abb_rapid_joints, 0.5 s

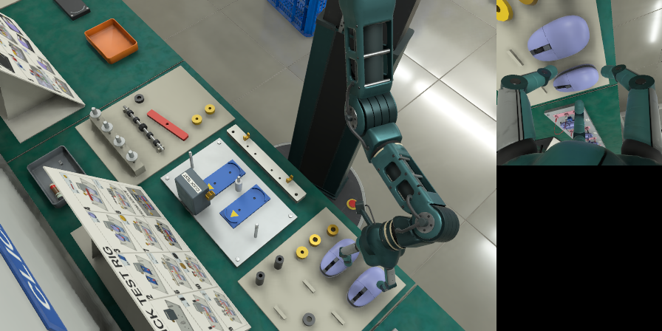R joints -51 26 72 -35 -110 -71, 389 301 79, 1 8 -100, -41 91 7, 78, tips 0 -47 153, 41 24 152, -41 24 152. Torso joints 777. Base. Camera 819 212 1051, -44 -25 -86, -54 84 3
MoveAbsJ [-51.2,25.7,72.1,-34.9,-110.2,-70.7], vmax, fine, tool0;
g_MoveTo 78.0;
Set_thumb [0.0,-47.4,152.6];
Set_index [40.8,23.6,152.3];
Set_middle [-41.0,23.7,152.4];
Set_torso [776.6];
Set_base [0.0,0.0,0.0];

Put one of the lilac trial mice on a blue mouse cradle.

MoveAbsJ [-52.4,35.7,50.7,-33.0,-105.0,-67.3], vmax, fine, tool0;
g_MoveTo 78.4;
Set_thumb [0.0,-47.2,152.6];
Set_index [40.9,24.2,152.3];
Set_middle [-41.0,24.3,152.4];
